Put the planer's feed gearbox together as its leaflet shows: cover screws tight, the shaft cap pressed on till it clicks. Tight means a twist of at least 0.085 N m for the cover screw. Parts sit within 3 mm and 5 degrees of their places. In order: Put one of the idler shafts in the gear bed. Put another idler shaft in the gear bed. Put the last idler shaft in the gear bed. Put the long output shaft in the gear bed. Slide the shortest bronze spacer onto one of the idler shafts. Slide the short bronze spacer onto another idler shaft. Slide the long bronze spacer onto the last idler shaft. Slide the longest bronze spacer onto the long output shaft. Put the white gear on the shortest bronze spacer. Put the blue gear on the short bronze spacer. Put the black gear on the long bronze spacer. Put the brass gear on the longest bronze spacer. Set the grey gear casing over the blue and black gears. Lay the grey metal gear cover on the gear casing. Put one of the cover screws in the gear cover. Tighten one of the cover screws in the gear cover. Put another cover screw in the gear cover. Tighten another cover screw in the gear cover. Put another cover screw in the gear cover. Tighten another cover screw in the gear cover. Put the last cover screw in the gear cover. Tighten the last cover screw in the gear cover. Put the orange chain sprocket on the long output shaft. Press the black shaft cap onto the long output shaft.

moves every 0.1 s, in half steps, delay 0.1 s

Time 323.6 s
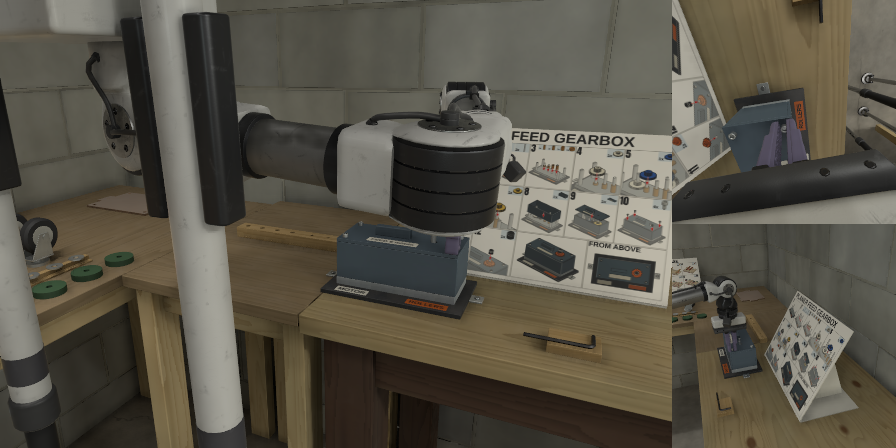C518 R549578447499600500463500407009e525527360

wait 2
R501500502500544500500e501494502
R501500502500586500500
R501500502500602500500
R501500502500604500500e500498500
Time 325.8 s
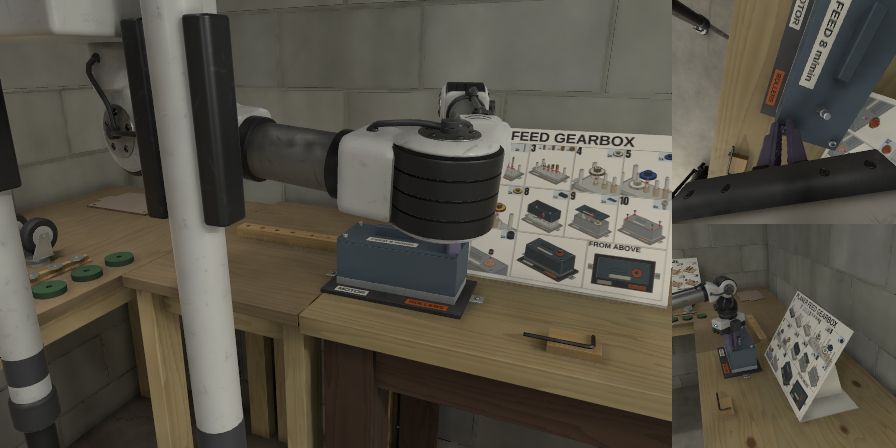C518 R548578447499600500491500600008e525529360

R506500501500536500500
R504500502500536500500
R504500502502536499500e500496500
R504500502502536499500
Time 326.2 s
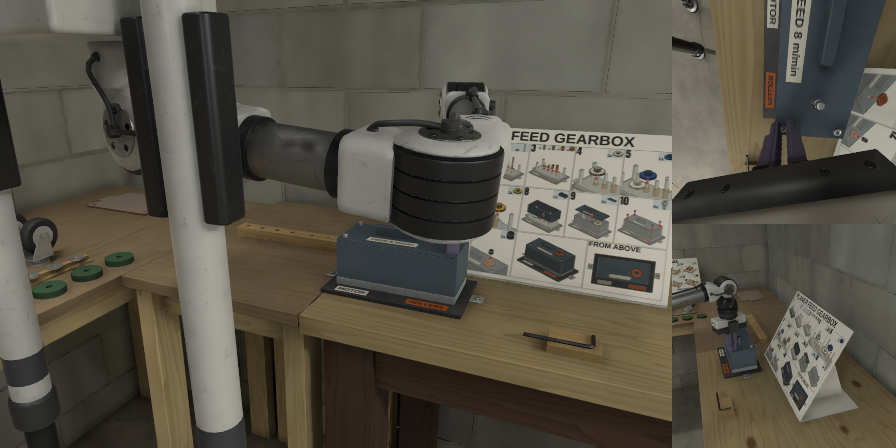C518 R548578447499600500516501599008e525529361

R500500500500498500500
hold
hold
hold
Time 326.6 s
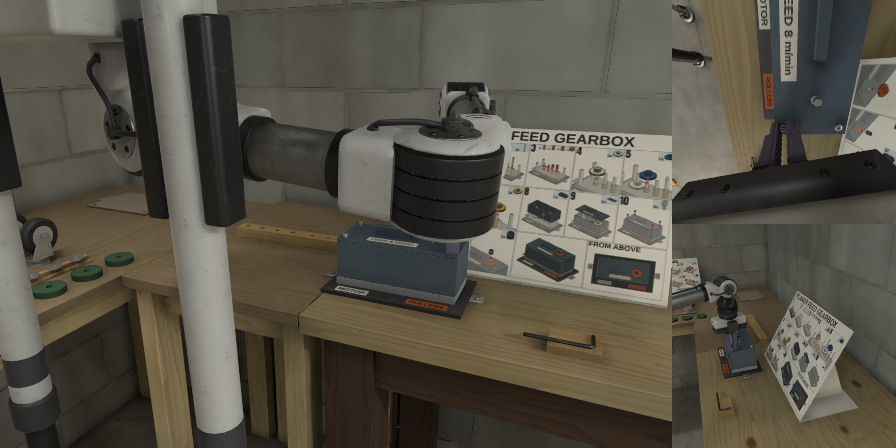C518 R548578447499600500522500598008e525529361

hold
R500500500500500500514
R500500500500500500507
hold
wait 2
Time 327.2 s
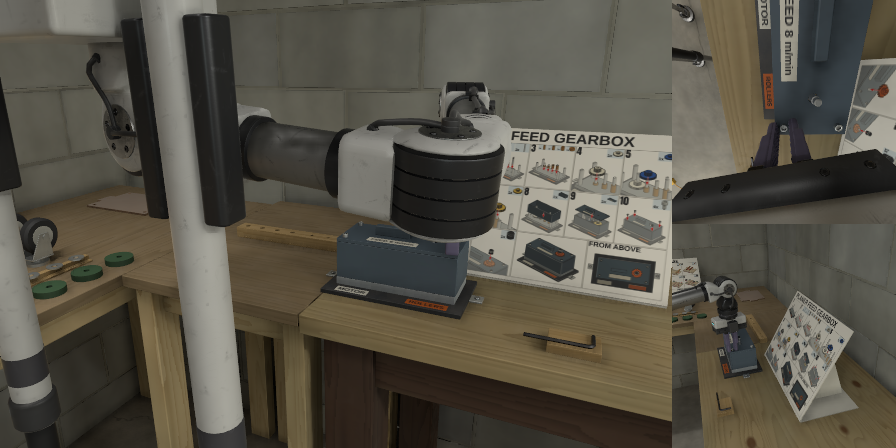C518 R548578447499600500522500598022e525529361

hold
hold
R500494500
R500486500
R500488500
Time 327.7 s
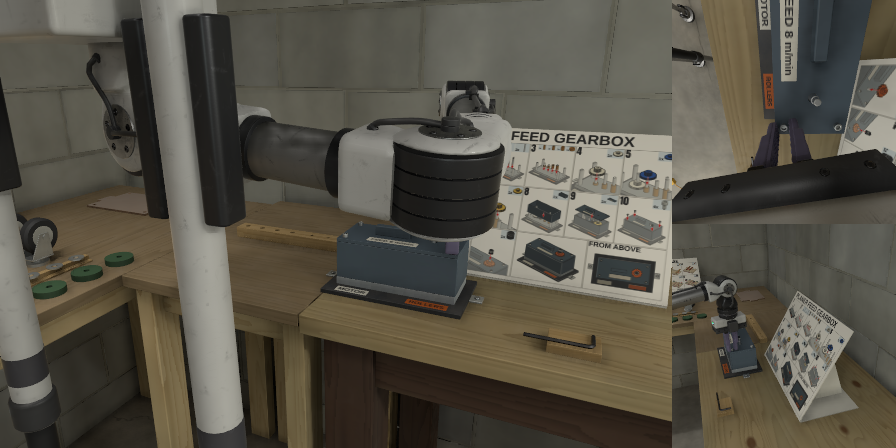C518 R548577447499600500522500598015e525529361

hold
R500500500
R500500500500500500485
hold
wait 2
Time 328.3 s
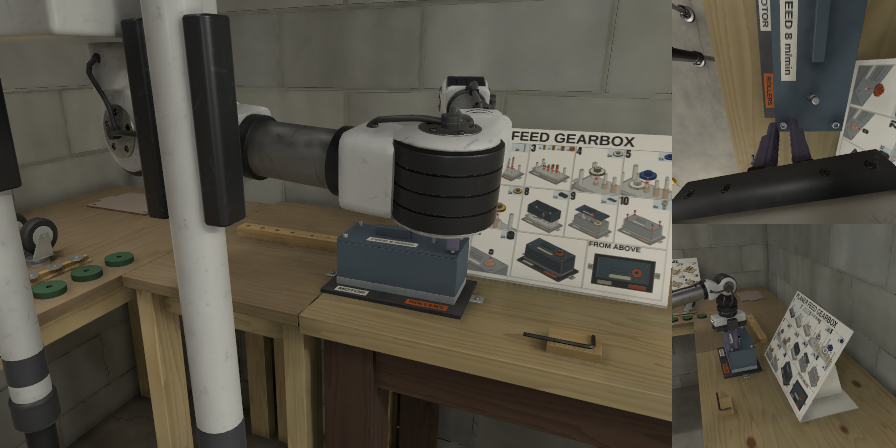C518 R548576447499600500522500598015e525528361

hold
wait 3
R500502500
R500506500
R500512500
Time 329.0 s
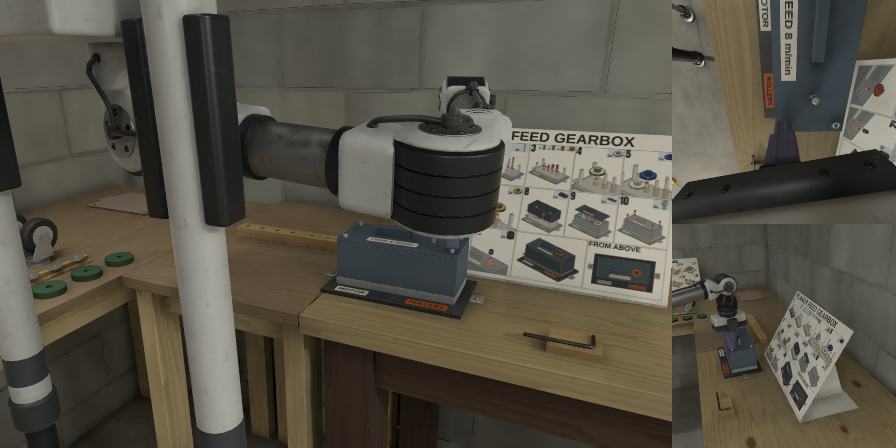C518 R548576447499600500522500598000e525528361

R500514500
R500520500
R500526500
R500530500498506501500
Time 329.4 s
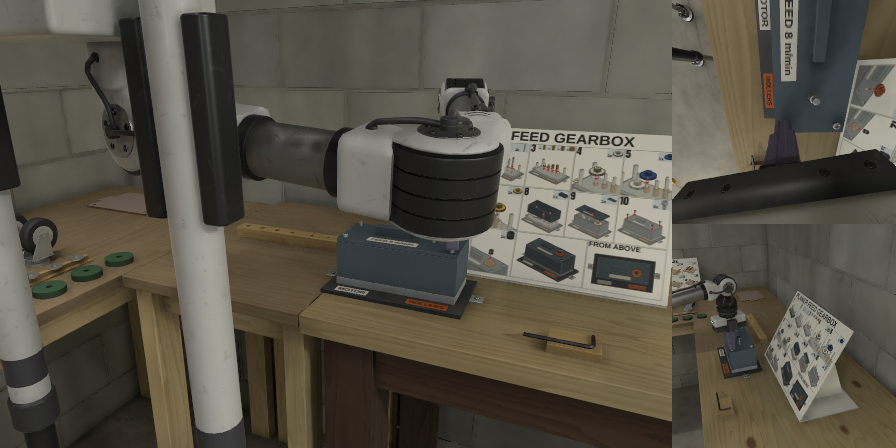C518 R548577447500600500522500598000e525529361

R500532500498524501500
R500534500500540503500
R500536500498546504500
R500536500498548504500
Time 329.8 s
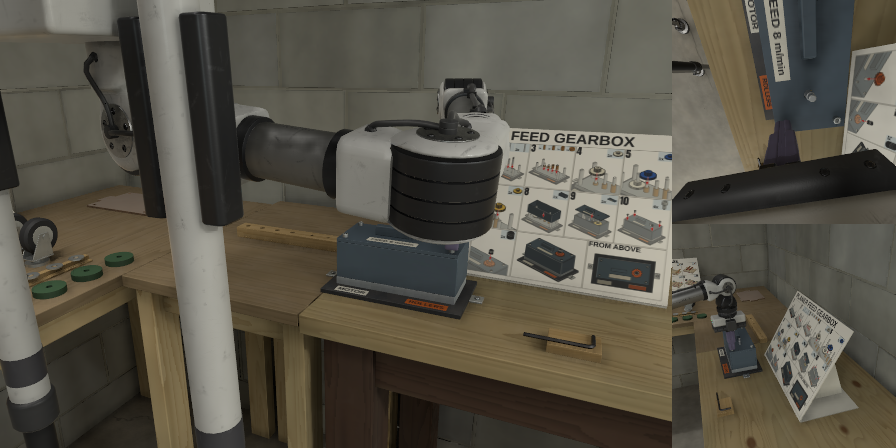C518 R548577447500600501537499593000e525530361

R500536500497548502500
R500536500498548501500
R500536500500548503500
R498536501500544503500
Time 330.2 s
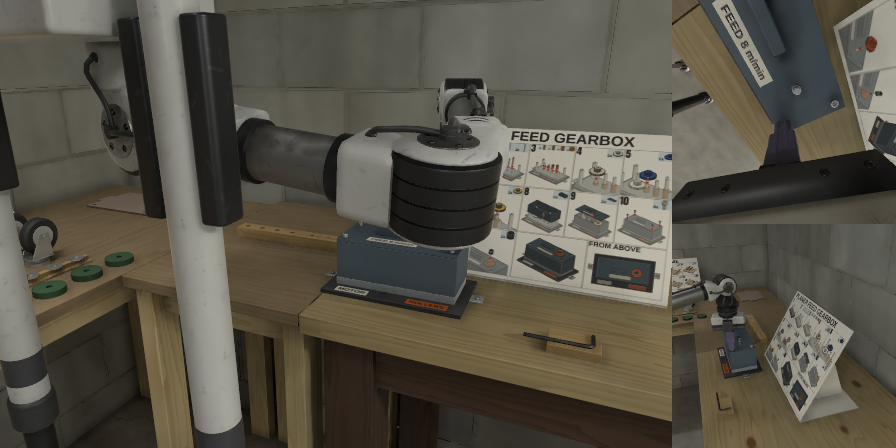C518 R548577447500600500566500575000e525531361

R498536501498526504500
hold
hold
R497522500
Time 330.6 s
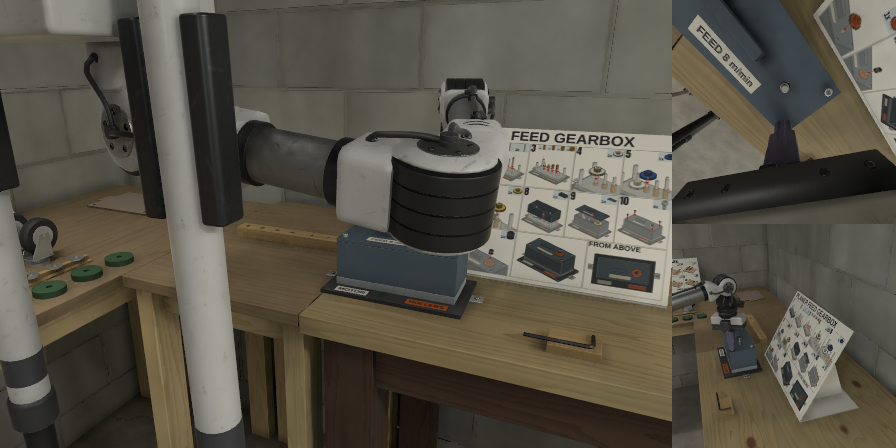C518 R548577447500600500579500561000e525532361

R498506501501500502540e498498497
R497478502e500482497
R496450505500496500500e506468505
R489448513500482500500e509442509
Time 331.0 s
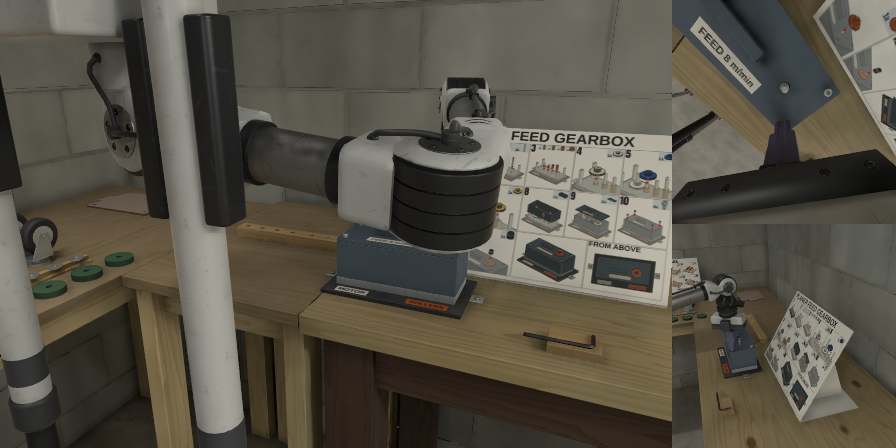C518 R548575448499600501579500561000e525530361

R481466526500466500500e512448516
R472482540500450500500e515470528
R466488549500438500500
R463492551500432500500
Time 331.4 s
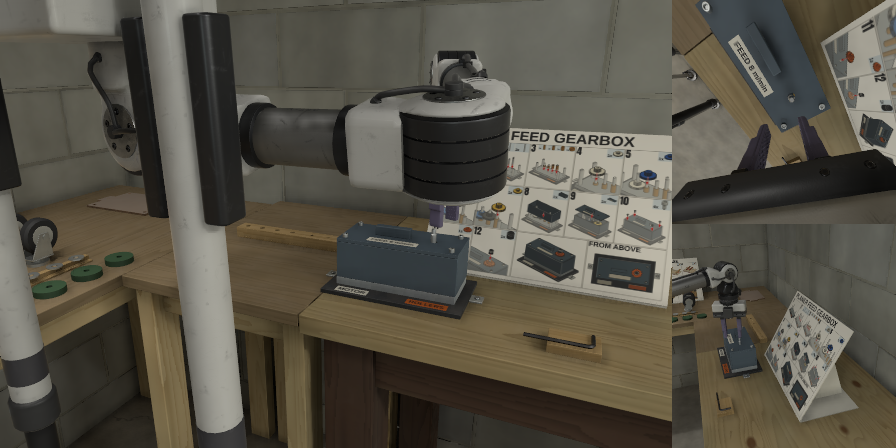C518 R544566453499600501563500578040e527521365

R464490553500432500500
R462490554500432500500e521494554
R462490554500432500500e520492555
R461490552500432500500e518496549
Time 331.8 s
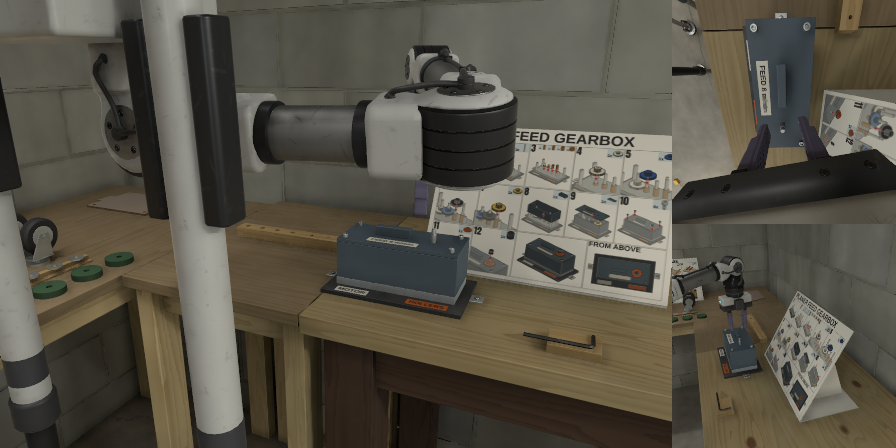C518 R536564464499600500516500599040e532520375

R463490551500432500500e516498550
R464492553500432500500e515498556
R465494554501432502500e513502560
R469494557501430502500e510490559
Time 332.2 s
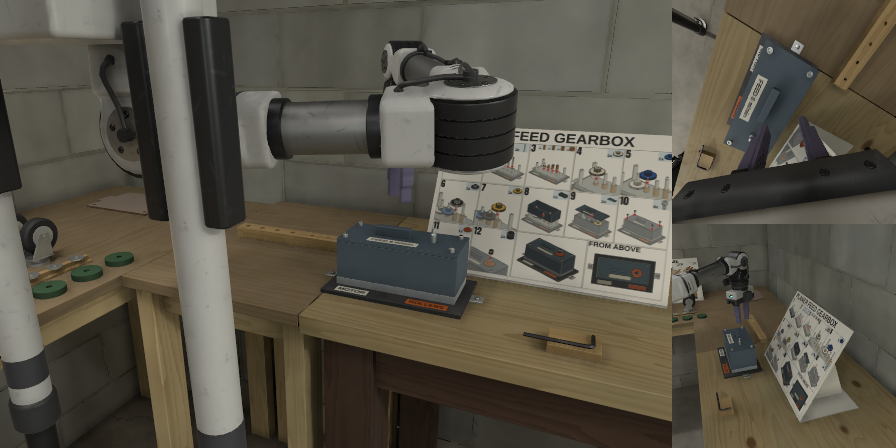C518 R528562476500600499466501594040e536519387

R472496554500430503500e506468557
R475496555497430502500e505470565
R479500557495430503500e504490571
R483504559495430503500e501496573
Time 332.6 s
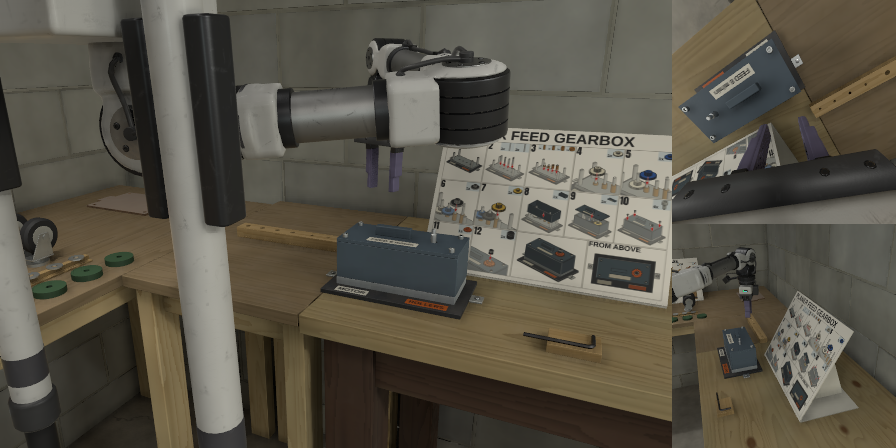C518 R522561488498600498423500564040e538515401

R488506558492430503500
R492506557490430503500e493482579
R496510557488432501500e487468578
R502512558489432498500e484478578
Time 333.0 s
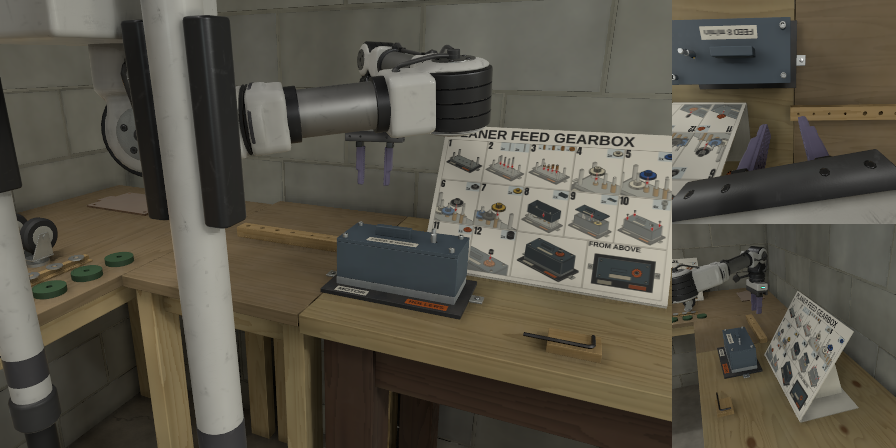C518 R519562501498600490401500516040e537513418

R506514560489432498500e480486578
R510516559485432496500e473470579
R515516558485432493500e470474575
R519514560486434490500e470488571
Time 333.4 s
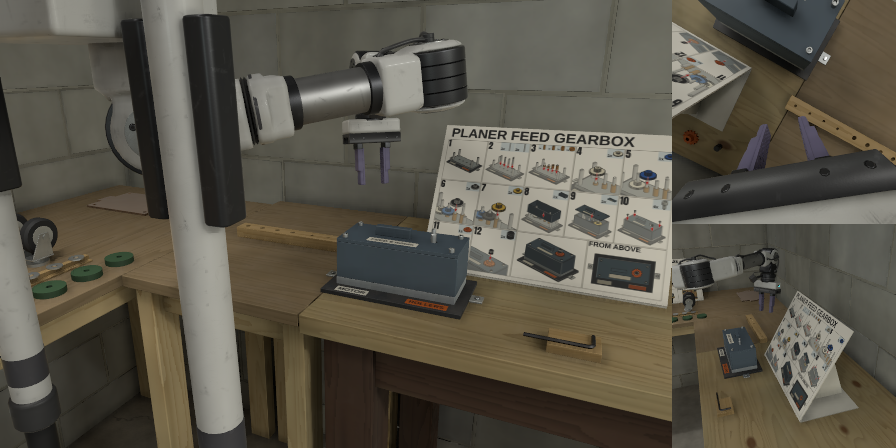C518 R520565513506598481406499466040e533508435

R521518561487434489500e470500568
R529522561487436485500e470504561
R536526560487438482500e470502554
R545528556486442478500
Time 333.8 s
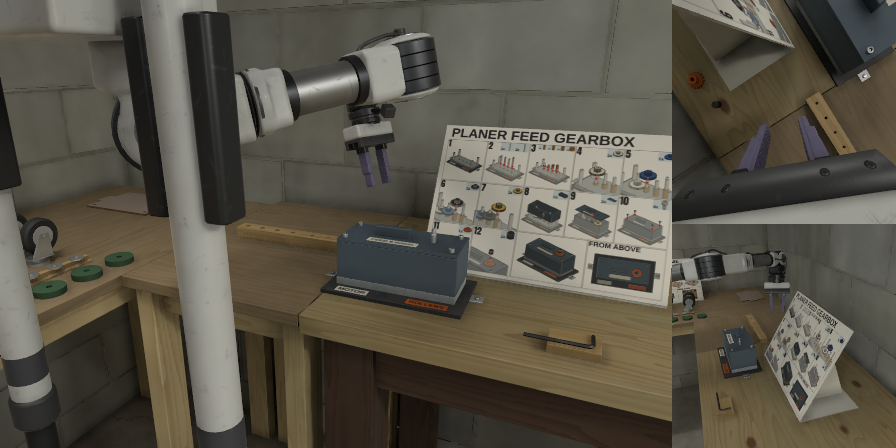C518 R525569526524595478433499426040e526507450

R557532552489448474500
R568536547489458471500
R578540540490466468500
R587540529492474469500
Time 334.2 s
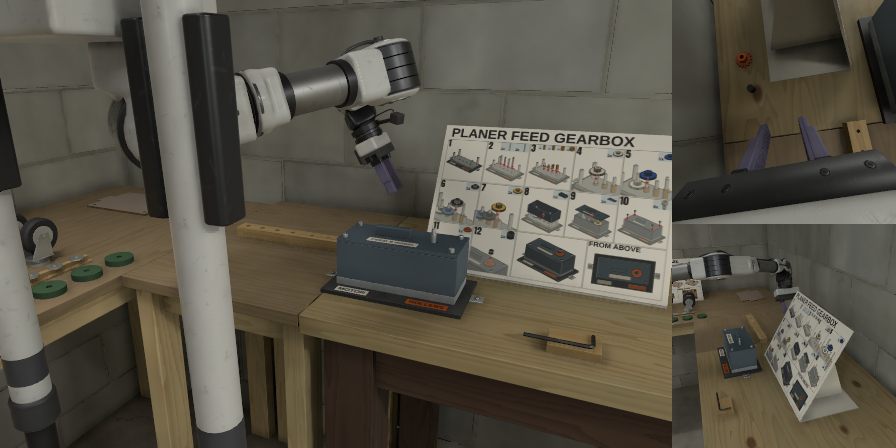C518 R536575538548586482466499406040e520509460

R593540517495482469500
R599538508497488475500
R602536498499492481500
R605532489499494488500
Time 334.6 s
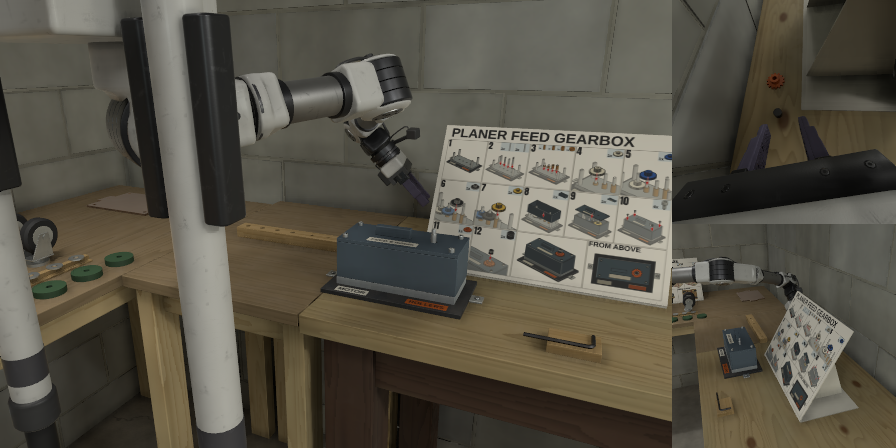C518 R556584542567573485479499402040e518515464

R605528482500496493500
R600522478e510524490
R590520478e507520495
R564514483
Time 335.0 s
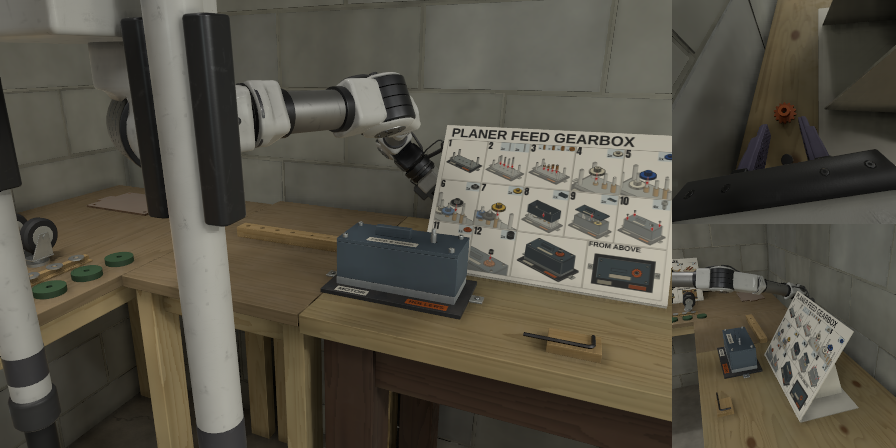C518 R578590539571569486482499402040e520522463

R539510489502500499500
R520506493
hold
hold
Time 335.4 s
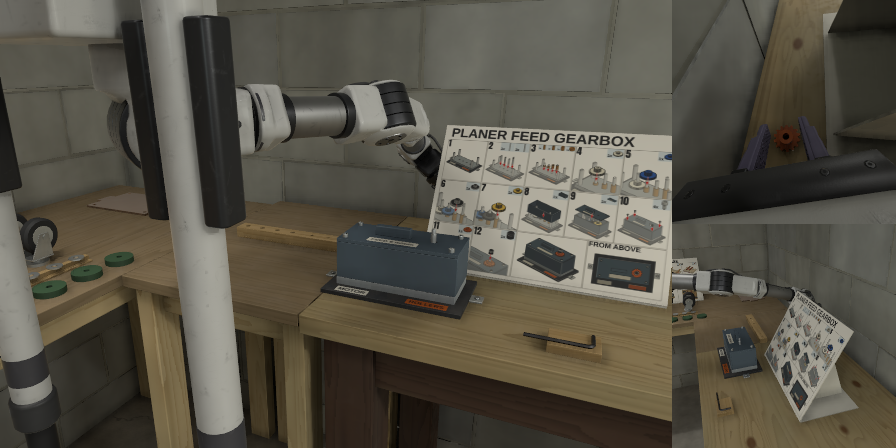C518 R587592537572568487482499402040e520525462

hold
hold
R501512502
R501526504502500499500
R499534506
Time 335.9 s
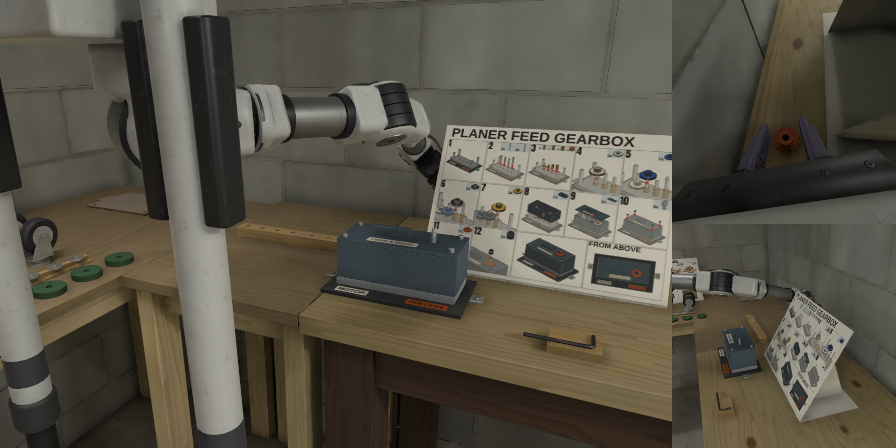C518 R588593537572568487482500402040e520525462

R500530503
R500518500
R500506500
hold
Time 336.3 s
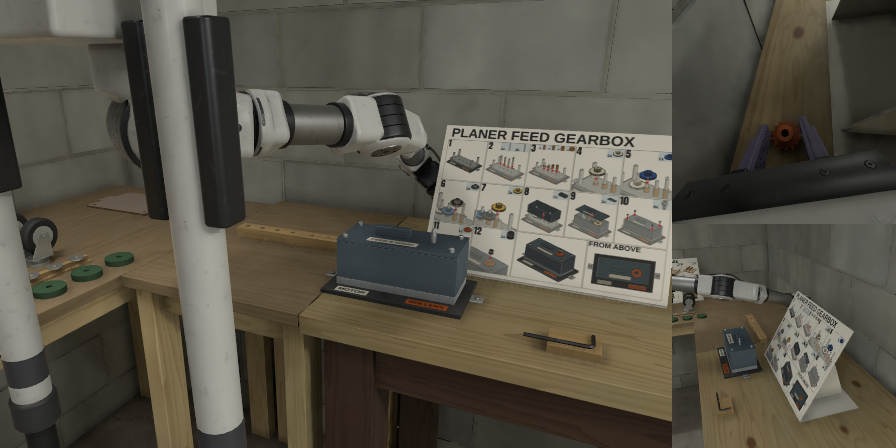C518 R588599537572568487482500402040e518529464

R500500500500500500460
hold
hold
hold
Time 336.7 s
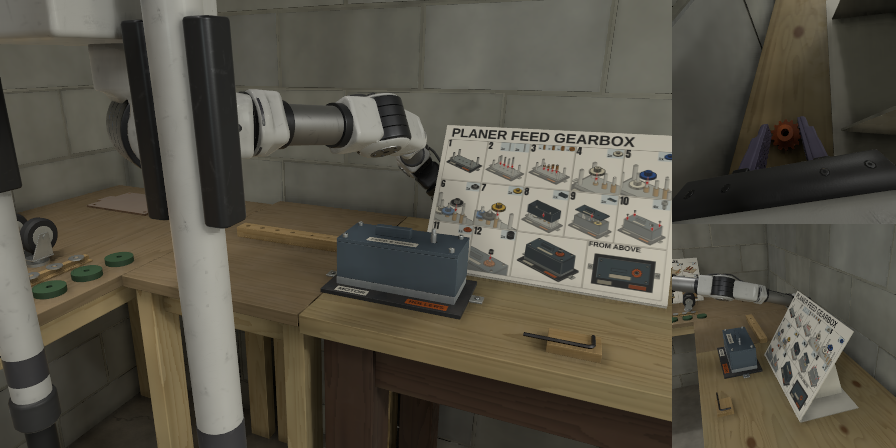C518 R588599537572568487482500402030e518530464

hold
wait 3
R500488500
R496474501
R481464504
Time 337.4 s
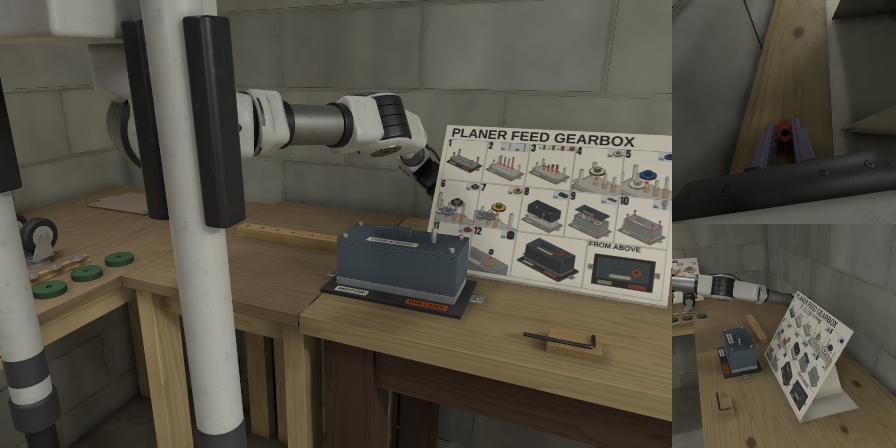C518 R588598537572568487482500402021e519529463

R463462510
R437466515e500464503
R418470519e495466506
R406474520e491472511
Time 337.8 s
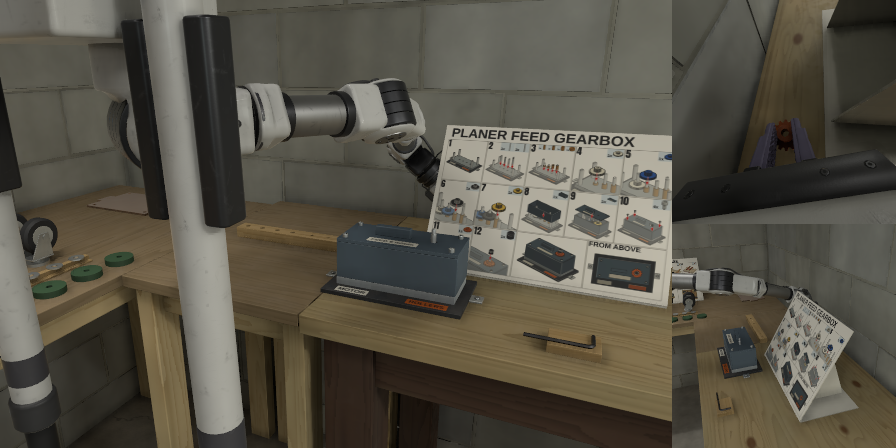C518 R580590539572568488482501402021e520523462

R404474517498502501500e488474511
R406470506498504501500e490470510
R408464492e497466500
R415460475500506500500e505466489
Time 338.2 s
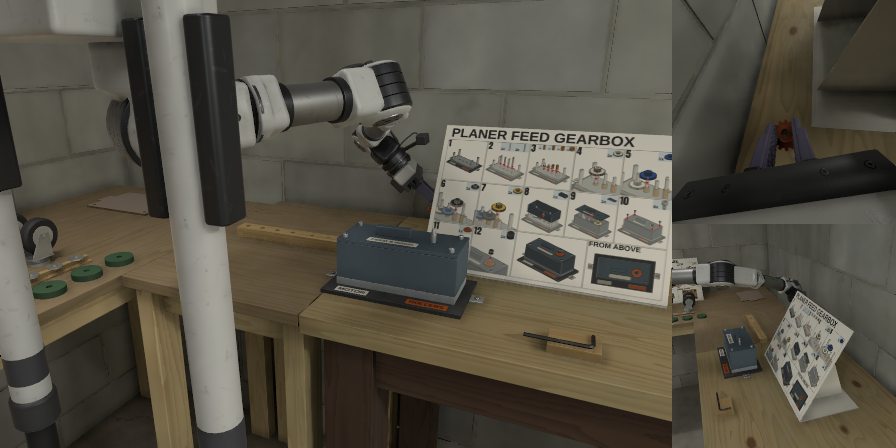C518 R560584543572568487482500402021e518516464

R423458457500508500500e510462480
R434458442500510503500e515456470
R443458430500512503500
R453458421498512501500
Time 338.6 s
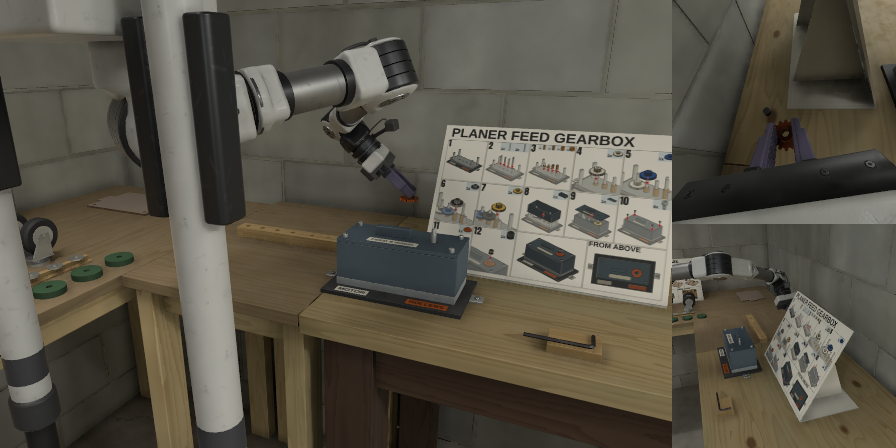C518 R542575534571568484478501403021e520507460

R458460417498512501500
R466464411498512501500e520464449
R475468407498510501500e520462442
R487472403500508500500
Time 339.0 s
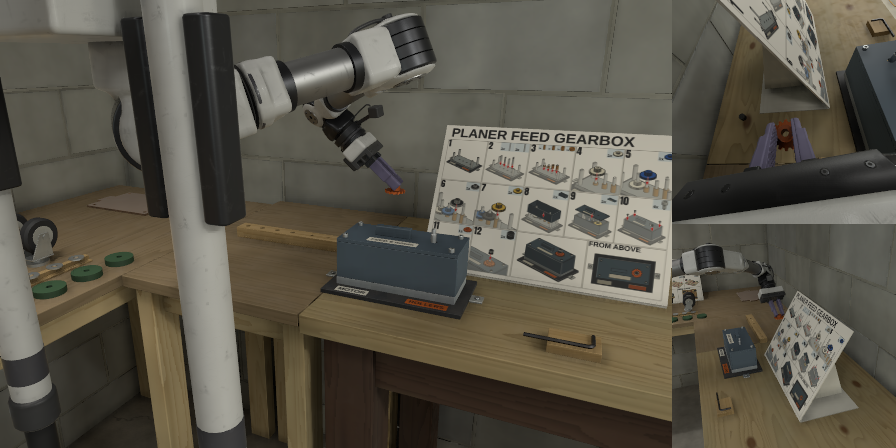C518 R533567517570568479470501405021e525500449

R501478401500508500500
R512486400498506501500
R522490400
R532496403e514476406
